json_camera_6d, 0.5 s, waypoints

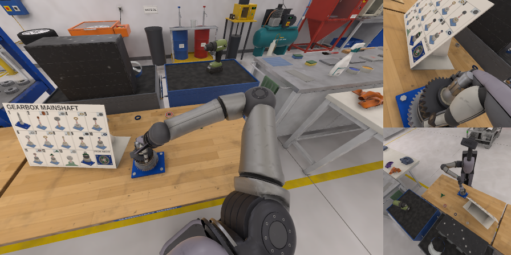R -207 110 534, -23 81 55, -65 -54 53, 77, tips 14 -2 105, 18 87 104, 3 88 105, -11 86 103. Base. Head -35 48. Camera 585, 0 -67 -74
{"arm": {"position": [-0.207, 0.110, 0.534], "rotation": [-0.728, 0.232, -0.645, -0.647, -0.544, 0.534], "gripper": 0.077, "thumb": [0.014, -0.002, 0.105], "index": [0.018, 0.087, 0.104], "middle": [0.003, 0.088, 0.105], "ring": [-0.011, 0.086, 0.103]}, "base": [0.000, 0.000, 0.000], "head": [-0.613, 0.837]}

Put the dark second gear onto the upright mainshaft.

{"arm": {"position": [-0.208, 0.107, 0.530], "rotation": [-0.745, 0.277, -0.607, -0.643, -0.541, 0.542], "gripper": 0.062, "thumb": [0.015, 0.059, 0.090], "index": [0.017, 0.052, 0.105], "middle": [0.004, 0.060, 0.103], "ring": [-0.009, 0.077, 0.104]}, "base": [0.000, 0.000, 0.000], "head": [-0.610, 0.836]}
